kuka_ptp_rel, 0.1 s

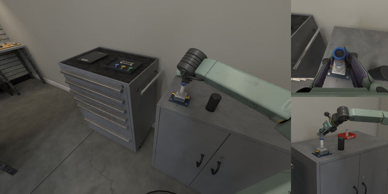R joints 63 107 -73 119 -113 71 65, 813 1 149, 78 0 -62, 0 -100 0, 26. Torso joints 619. Camera 237 27 459, 73 24 -64, 31 -95 0

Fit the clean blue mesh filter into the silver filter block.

PTP_REL {A1 0.06, A2 -0.15, A3 -0.19, A4 0.24, A5 -0.26, A6 -0.05, A7 0.18}
GRIP(20.3)
